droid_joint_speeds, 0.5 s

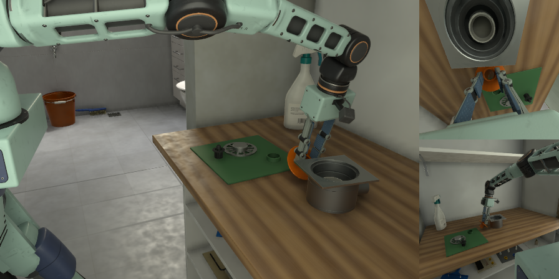R joints 15 81 52 45 141 -71 91, 687 100 68, -8 25 -96, -97 -26 1, 34. Torso joints 379. Camera 274 -663 449, 20 91 -37, 98 -22 -1

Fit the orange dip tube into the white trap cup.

[0.00, -0.33, -0.04, 0.44, -0.23, 0.17, -0.08, 0.81, 0.000]
